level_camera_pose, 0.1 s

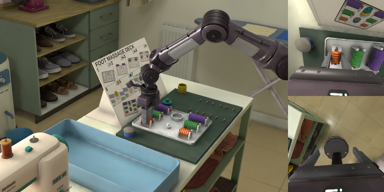R 758 761 1716, 0 100 0, 100 0 9, 110. L 52 853 1517, 0 100 0, 48 0 88, 30. Base. Camera 897, 2 44 90, 100 -5 0
R690690679500600500600500509110 L513713629500600500548500588030 B500500500

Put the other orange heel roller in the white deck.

L513713629501600500548500588044
